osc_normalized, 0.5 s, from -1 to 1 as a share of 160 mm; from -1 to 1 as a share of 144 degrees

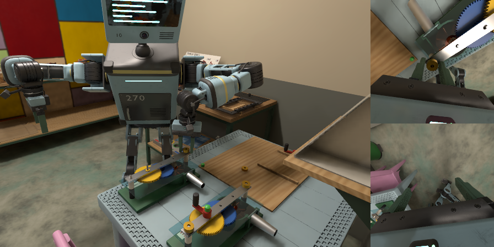R 394 -388 932, 1 0 -100, -81 -58 -1, 110. L 450 183 836, 0 0 -100, -22 -98 0, 34. Base. Camera 1263 96 1308, -91 9 -40, 9 100 2

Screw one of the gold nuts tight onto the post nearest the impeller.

[0.000, 0.000, 0.000, 0.000, 0.000, 0.000, -1.00, -0.003, 0.002, 0.007, -0.001, 0.005, 0.439, 0.38, 0.000, 0.000, 0.000]
